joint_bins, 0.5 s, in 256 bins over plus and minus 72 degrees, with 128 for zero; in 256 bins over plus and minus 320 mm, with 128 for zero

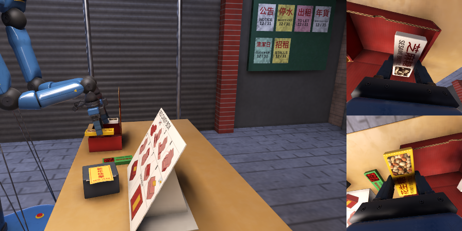R joints -14 8 95 -2 -94 13, 510 -118 112, 17 0 -98, -1 100 0, 55. L joints -21 7 95 -7 -83 21, 529 71 114, 34 0 -94, -1 100 0, 55. Torso joints 766. Base. Camera 638 -1332 502, 19 95 -26, 98 -19 1

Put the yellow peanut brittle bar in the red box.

128 128 128 128 128 128 140 128 128 121 128 135 129 140 128 128 128 128
